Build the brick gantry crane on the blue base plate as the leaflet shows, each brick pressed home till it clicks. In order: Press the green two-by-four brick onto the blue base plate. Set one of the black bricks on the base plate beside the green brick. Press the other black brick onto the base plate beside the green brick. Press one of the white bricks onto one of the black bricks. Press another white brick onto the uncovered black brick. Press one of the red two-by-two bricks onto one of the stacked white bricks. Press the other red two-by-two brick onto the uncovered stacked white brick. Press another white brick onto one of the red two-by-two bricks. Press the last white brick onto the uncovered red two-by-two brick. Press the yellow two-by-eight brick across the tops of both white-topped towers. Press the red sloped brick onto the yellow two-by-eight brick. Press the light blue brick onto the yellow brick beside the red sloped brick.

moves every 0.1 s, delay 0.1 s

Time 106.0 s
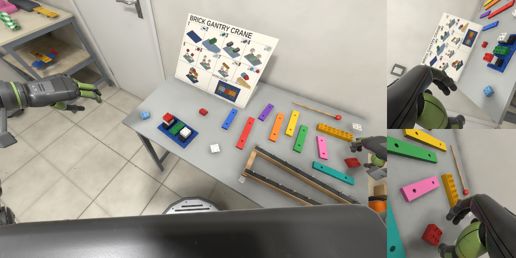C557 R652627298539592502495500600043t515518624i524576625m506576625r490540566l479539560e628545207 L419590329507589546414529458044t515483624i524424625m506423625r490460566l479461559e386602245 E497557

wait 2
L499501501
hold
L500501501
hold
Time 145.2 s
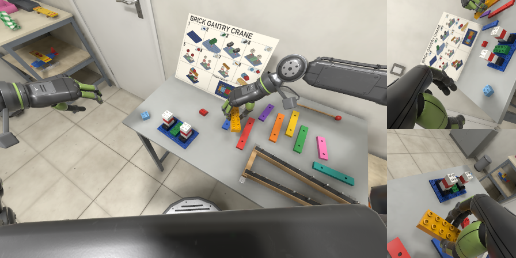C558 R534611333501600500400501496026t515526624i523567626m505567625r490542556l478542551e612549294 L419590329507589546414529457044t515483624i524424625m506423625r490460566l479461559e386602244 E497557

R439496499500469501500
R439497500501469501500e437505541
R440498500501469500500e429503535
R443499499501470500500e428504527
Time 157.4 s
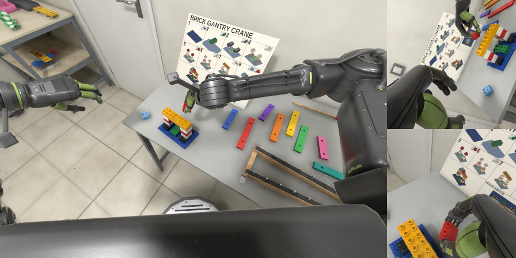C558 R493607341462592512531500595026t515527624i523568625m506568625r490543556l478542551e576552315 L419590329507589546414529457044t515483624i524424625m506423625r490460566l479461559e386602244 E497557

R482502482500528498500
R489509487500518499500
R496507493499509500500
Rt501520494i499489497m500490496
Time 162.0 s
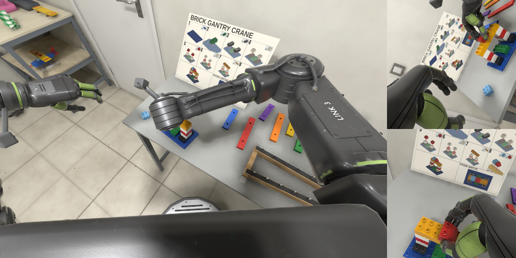C558 R485611335469592525564500577029t515524624i523568625m506568625r490543556l478542551e558558317 L420590329507589546414529457044t515483624i524424625m506423625r490460566l479461559e387602244 E497557

Rt500495500i500507500m500507500r500499502l500499501
Rt500495500i500505500m500505500r500497503l501497503
Rr500498506l501498505
R501498499r500499504 L502500500t500499500i499501500
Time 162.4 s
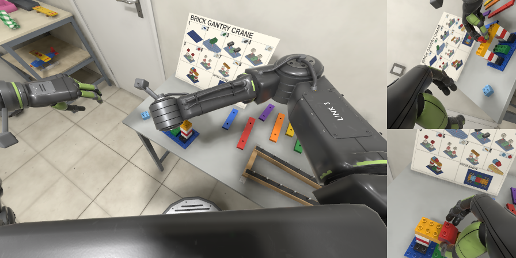C558 R485611335469592525564500577040t515520624i523575625m506575625r490540558l479539553e558558317 L420590329507589546414529457044t515483624i524424625m506423625r490460566l479461559e387602244 E497557

R501492499r500500503l500500502 L509505507499500503500m500501500
R502484499t500498500i500501500m500501500r500500502l500500502 L518512516498499505500
R507475500499496498500r500500502 L527519525497498507500
R514469501499490495500t500499500m500501500r500500502l500500502 L532525530496498509500
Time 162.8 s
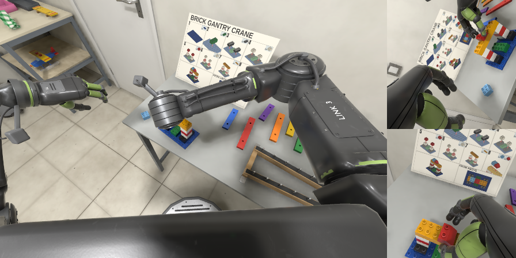C557 R487605335469592524562500579043t515518624i523576625m506576625r490540563l478539557e560555317 L426596336500590543413521455043t515482624i523425625m506424625r490460566l479461559e388601250 E497557

R526472503499480491500r500500502e534470496 L533529532496498510500
R536478503499472487500r500500502l501500502e549468491 L533532531496498509500
R542483502500468485500 L531535528497498508500
R541487502501467484500 L527538524498499508500
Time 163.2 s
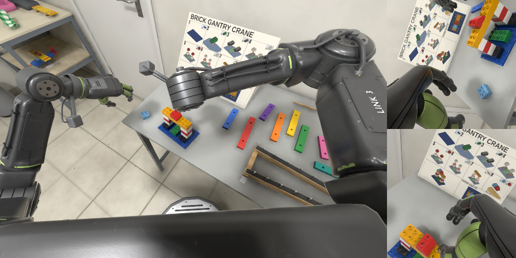C558 R498595336478596515534493594044t515517624i523576625m506576625r490540565l479539559e580542313 L438608348488592537412507452042t515482624i523425625m506424625r490460566l479461559e396604264 E497557

R540491501503467484500 L520543518498499506500
R540491501506467486500e555490470 L513544512499499504500e519515500
R540493500508467487500e556494463 L507536505
R541494500509467487500e553500458 L503524500
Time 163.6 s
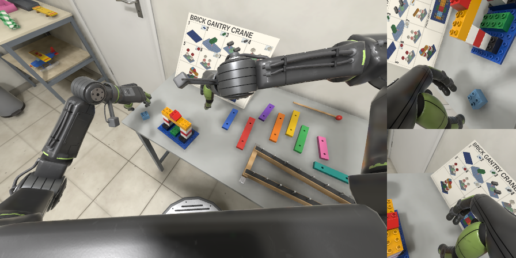C558 R516592337494599514482485597044t515517624i523576625m506576625r490540566l479539560e604538299 L445627355480592534413498451042t515482624i523425625m506424625r490460566l479461559e403609266 E497557

R542495500511467489500e553506450 L501512499
R541495500512468491500e547509446
R538497500512470493500e539509446 L500500499
R534497500511473494500e530507451
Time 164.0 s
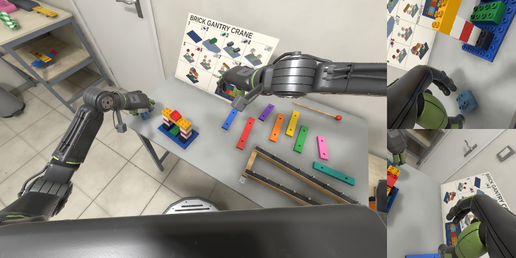C558 R537590338500595531432477569044t515517624i523576625m506576625r490540566l479539560e624541277 L445632355479592534413499451042t515482624i523425625m506424625r490460566l479461559e404610265 E497557

R530497500511476496500e522507457
R525497500510480498500
R522498501508483498500
R518498501507486499500
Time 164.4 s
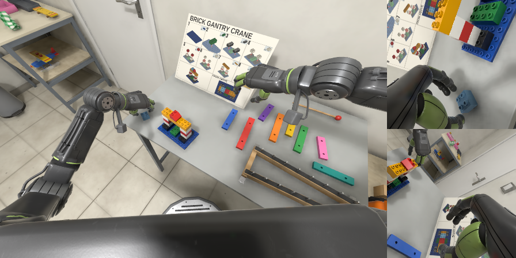C557 R548590339493590543413473542044t515517624i523576625m506576625r490540566l479539560e631545261 L445632355479592534413499451042t515482624i523425625m506424625r490460566l479461559e404611265 E497557

R509498500504492500500
hold
hold
R499499499500500499500
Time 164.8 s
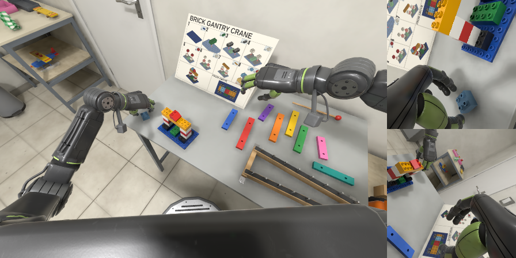C558 R551589339489588546411471534044t515517624i523576625m506576625r490540566l479539560e632546258 L445632355479592534413499451042t515482624i523425625m506424625r490460566l479461559e404611265 E497557

hold
L500498499
L500497498
hold
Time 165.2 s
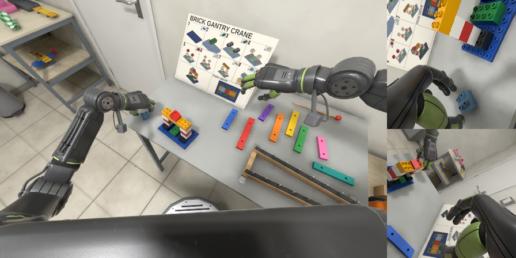C558 R551590339490588546410472535044t515517624i523576625m506576625r490540566l479539560e632546258 L445632355479592534413499451042t515482624i523425625m506424625r490460566l479461559e404610265 E497557

hold
hold
L499504499
L500509499500501500500t500495500i501505500m500504500
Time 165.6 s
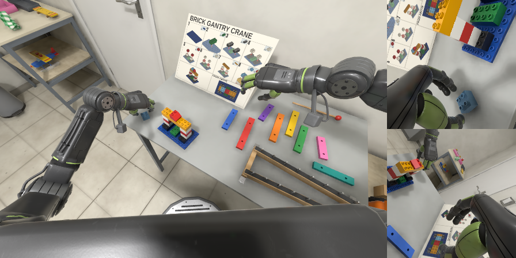C558 R551590339490588546410472534044t515517624i523576625m506576625r490540566l479539560e632546258 L445633355479592534413499451042t515482624i523425625m506424625r490460566l479461559e404611264 E497557

L500513500
L500513500i500505500m500504500
L499509499t500496500i500505500m500504500
L499504499i500505500m500504500
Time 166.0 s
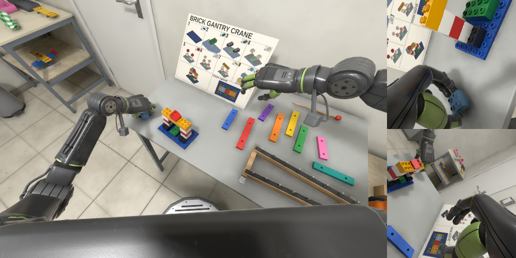C558 R551590339490588546410472534044t515517624i523576625m506576625r490540566l479539560e632546258 L445638355480592535412499452032t515477624i524431625m506429625r490460566l479461559e404612263 E497557

Lt500496500i500505500m500504500
Lt500501500i500501500m500504500
Lt500495499i500504499m500502499
Lt501483496i499509498m500506498r500500498l500499498
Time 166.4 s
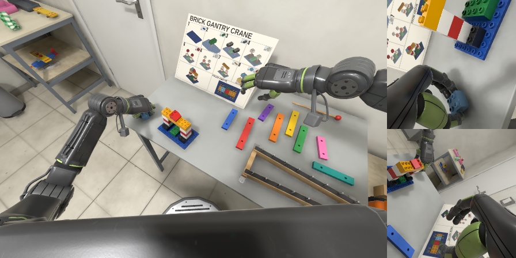C557 R551590339490588546410472534044t515517624i523576625m506576625r490540566l479539560e632546259 L445638355480592535412499452029t515477625i524432626m506432625r490460566l479461559e404612263 E497557

Lt503472491i498514496m500510496r500500497l501500497
Lt503470490i498516495m500513495r500500497l501500497
Li498517495m499514495r500500497l501500497
L499497499r500500497
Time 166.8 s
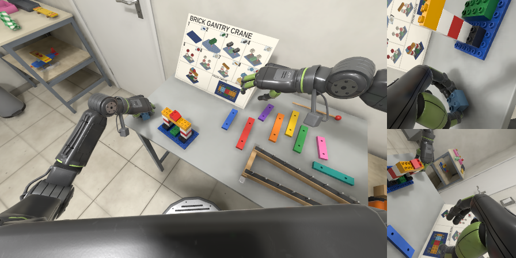C557 R551590339490588546410472534044t515517624i523576625m506576625r490540566l479539560e632546259 L445638355480592535412499452026t515473624i524433626m507432625r490460562l479461556e404612263 E497557

L499492498r500500497l500500498
L500481498t502474491i498515495m500512495r500500497l500500498
L502471498500499500500t502479494i498512497m500509497l500500498
L510462495500496500500r500499497l500499498
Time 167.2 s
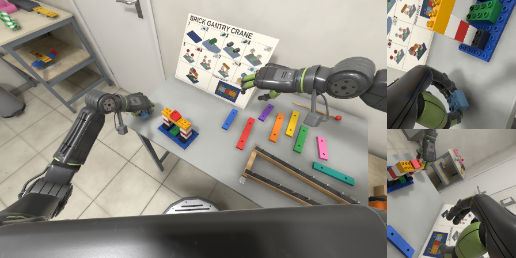C558 R551590339490588546410472534044t515517624i523576625m506576625r490540566l479539560e632546258 L446631355480592534413499452026t515474624i524433626m506433625r491460559l479461553e403610265 E497557

L519457490500493500500
L528458487500491500500t502478493i499513496m500510496l500499499e517500521
L534462485500489500500t503475492i499514496m499511496r499499499l500499499
L539467483500487500500t503472490i498515495m499513495
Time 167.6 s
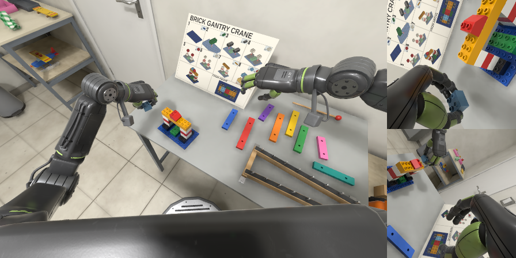C558 R551589339490588546410472535044t515517624i523576625m506576625r490540566l479539560e632546258 L459611349474591531421499438026t515474624i524433626m506433625r490459557l478459551e410609274 E497557

L541472482500486500500t503471490i498516495r499499499l500499499
L540483482500486500500r500498499
L536494484500487500500i498516495
L522505490500492500500
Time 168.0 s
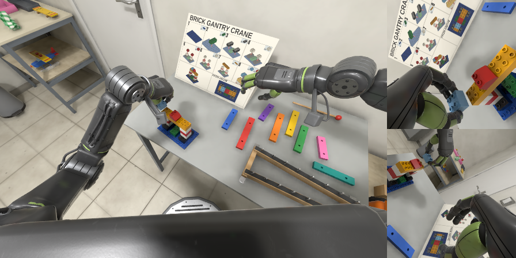C558 R551589339490588546410472535044t515517624i523576625m506576625r490540566l479539560e632546258 L474605342469591526434499425026t515474624i524434626m506433625r490457556l478458551e424609282 E497557

L509512495500497500500
L501510498t503474491i498514495m500512495
Lt503479494i498511497m500509497
hold
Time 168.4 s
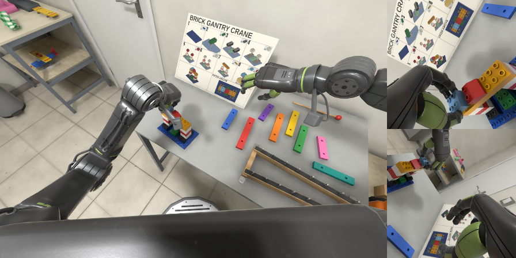C558 R551589339490588546410472534044t515517624i523576625m506576625r490540566l479539560e632546258 L477609341468591525436499423026t515474624i524433625m506433625r490457556l478458551e426611281 E497557

hold
L501501498
L503503496
L502503497
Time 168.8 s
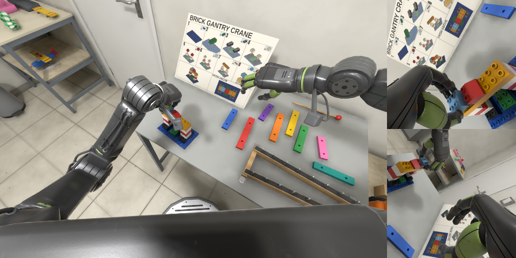C558 R551589339490588546410472534044t515517624i523576625m506576625r490540566l479539560e632546258 L478610341468591525436499423026t515474624i524433626m506433625r490457556l478458551e426612281 E497557

L500502498
L499502499
L499501498
L499500498500499500500
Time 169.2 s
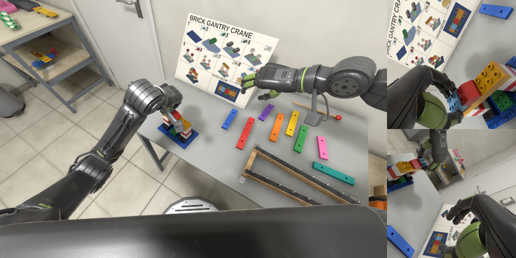C558 R551589339490588546410472535044t515517624i523576625m506576625r490540566l479539560e632546258 L478611340468591525436499423026t515474624i524433626m506433625r490457556l478458551e426612280 E497557

L500500499
L501500500
L500500501t502476492i499513496m500511496
L498500501t503473491i498515496m499512495
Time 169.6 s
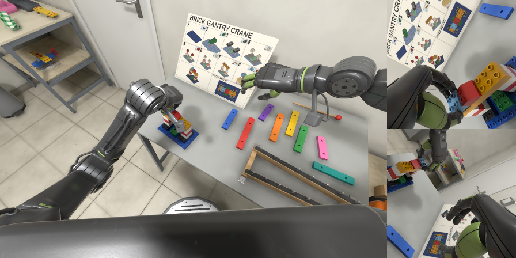C557 R551589339490588546410472534044t515517624i523576625m506576625r490540566l479539560e632546258 L478611341468591525437499422026t515474624i524433626m506433625r490457556l478458551e427612280 E497557

L497501500t503470489i498516495m499514494
L498504499
L498507499m500513495
L497510499
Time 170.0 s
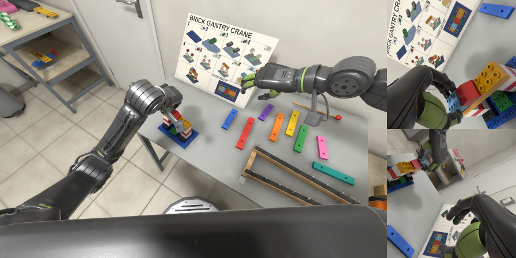C557 R551589339490588546410472534044t515517624i523576625m506576625r490540566l479539560e632546259 L478612341468591526437500423026t514474624i524434626m506433625r490457556l478458551e426612280 E497557

L497512500
L497511500
L497510500
L498503499
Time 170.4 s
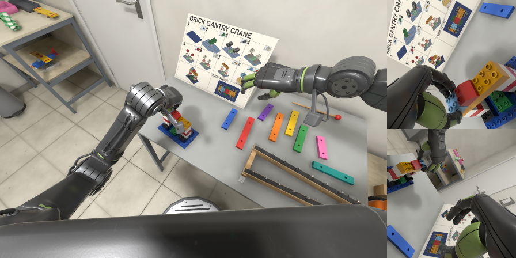C557 R551589339490588546410472534044t515517624i523576625m506576625r490540566l479539560e631546259 L478612342468591526437500422026t514474624i524434625m506433625r490457556l478458551e426613279 E497557

L498496498
L499496499
L499496499t502474491i498514496m499511496
Lt502479494i498511497m499509497
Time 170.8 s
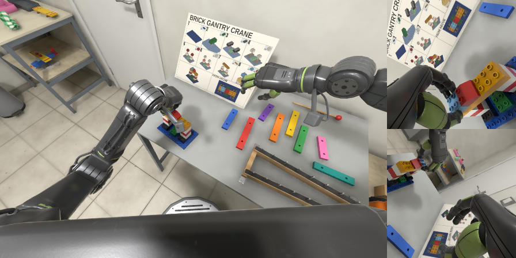C558 R551589339490588546410472534044t515517624i523576625m506576625r490540566l479539560e632546258 L478611341468591525437499422026t515474624i524434626m506433625r490457556l478458551e426612280 E497557

hold
hold
hold
hold
L499500498t501489498i500506499m500505499
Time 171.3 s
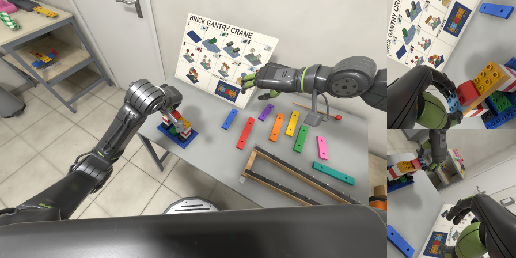C558 R551589339490588546410472534044t515517624i523576625m506576625r490540566l479539560e632546258 L478611341468591525437499423026t515474624i523433626m506433625r490457556l478458551e426612280 E497557

L499501498t500499500i500500501m500501500
Lt500502500i500498500m500498500
Lt500504500i499496500m500496500
Lt500506500i500492499m500492500r500501502l500501501
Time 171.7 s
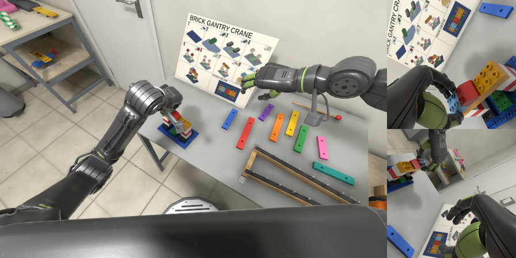C558 R551589339490588546410472534044t515517624i523576625m506576625r490540566l479539560e632546258 L478611340468591525437499423032t515477625i523431626m506431625r490457556l478458551e426612279 E497557

Lm500494500r500503503l501502505
Lt500503500i501497500m500497500r500501505l500501504
L499498499t500500499r500501503l501502504
L499492499r500499504l500501504
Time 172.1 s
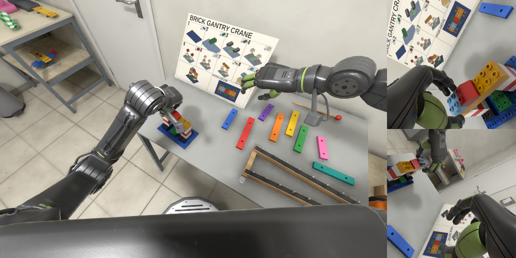C558 R551589339490588546410472535044t515517624i523576625m506576625r490540566l479539560e632546258 L478611340468591525437499422042t515482624i524425626m506425625r490459560l478460555e426612280 E497557

L499484499t500505500i500495500m500495500r500500504l501501504
L499474498499501498500t500510500i500490499m500491500l500499503
L498467496497501494500r500500502l500500502e501485518
L495466492492501485500l500500501e489482516
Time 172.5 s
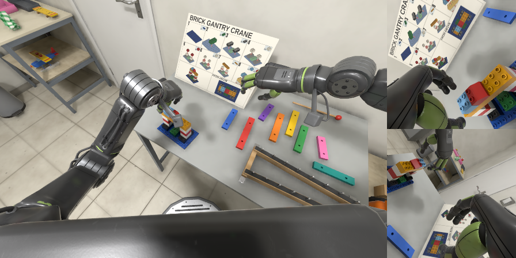C558 R551589339490588546410472534044t515517624i523576625m506576625r490540566l479539560e631546258 L478599339475594522436501423059t515490624i524416625m506417625r490459565l478461560e427608285 E497557

L491470488486501476500i500499500r500501501e477483508
L490477485484501471500r500501501e469489497
L490484485483501469500e465495487
L491490485482501470500e472504480
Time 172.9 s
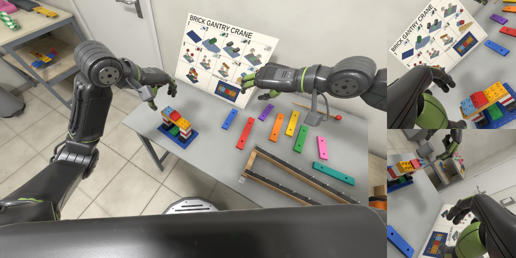C558 R551589339490588546410472534044t515517624i523576625m506576625r490540566l479539560e632546258 L476591333512599502437509423060t515491624i524416625m506416625r490460566l478461560e415603285 E497557

L492492486484501472500e486512478
L495496491491501483500
L497499497497500494500
hold
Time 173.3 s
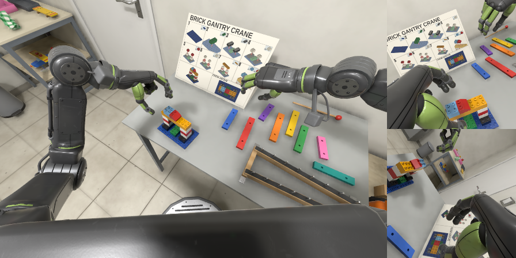C558 R551589339490588546410472534044t515517624i523576625m506576625r490540566l479539560e632546258 L475589330537592487439514422060t515491624i524416625m506416625r490460566l478461560e412606279 E497557

hold
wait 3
L499500498
hold
hold
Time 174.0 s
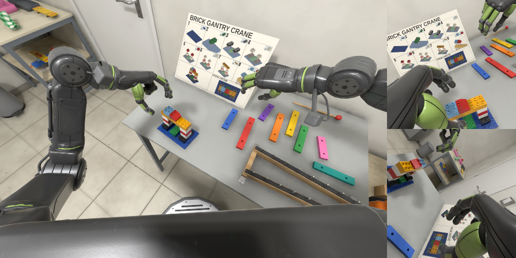C558 R551589339490588546410472534044t515517624i523576625m506576625r490540566l479539560e632546258 L475590329537592487439514422060t515491624i524416625m506416625r490460566l478461560e412606278 E497557

hold
hold
hold
hold
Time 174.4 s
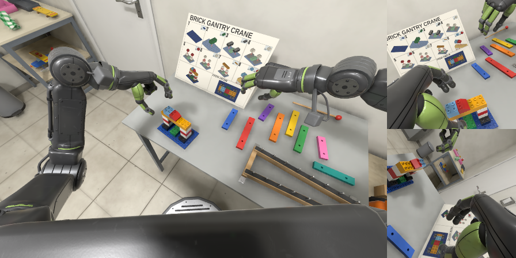C558 R551589339490588546410472534044t515517624i523576625m506576625r490540566l479539560e632546258 L475590329537592487439514422060t515491624i524416625m506416625r490460566l478461560e412606278 E497557

hold
hold
hold
hold
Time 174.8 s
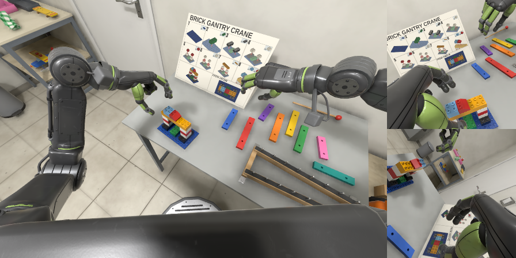C558 R551589339490588546410472534044t515517624i523576625m506576625r490540566l479539560e632546258 L475590329537592487439514422060t515491624i524416625m506416625r490460566l478461560e412606278 E497557

done
